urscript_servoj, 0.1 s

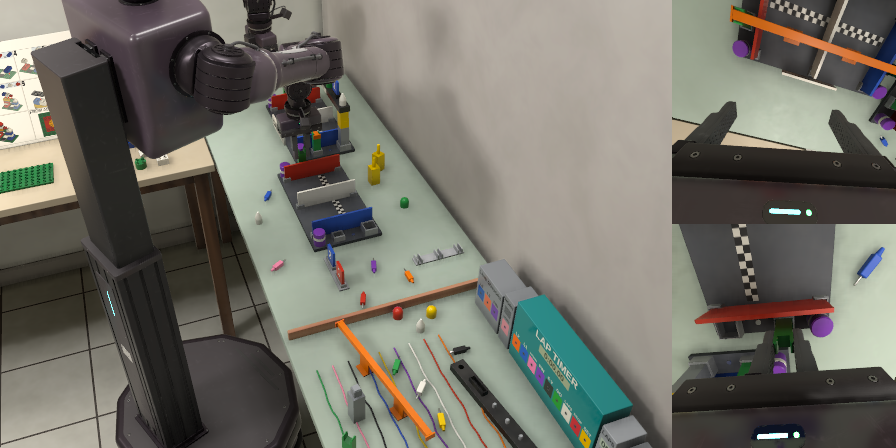R joints 74 -11 -111 54 -66 -3 89, 464 87 854, 0 0 -100, -93 37 0, 20. L joints 101 45 -125 77 -64 13 112, 548 348 973, 0 0 -100, -18 -98 0, 110. Torso joints 844. Base. Camera -514 -1220 1963, 49 59 -64, 75 -66 -3
servoj([1.2885, -0.1843, -1.9442, 0.9481, -1.1494, -0.0489, 1.5569]) # right
rq_move(208) # right
servoj([1.7551, 0.7938, -2.1888, 1.3431, -1.1188, 0.2293, 1.9513]) # left
rq_move(0) # left
set_torso([0.844])
set_base([0.000, 0.000, 0.0000])

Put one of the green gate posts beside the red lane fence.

servoj([1.2695, -0.1953, -1.9554, 0.9188, -1.1353, -0.0497, 1.5435]) # right
rq_move(233) # right
servoj([1.7548, 0.7930, -2.1889, 1.3418, -1.1188, 0.2299, 1.9509]) # left
set_base([0.000, 0.000, 0.0001])
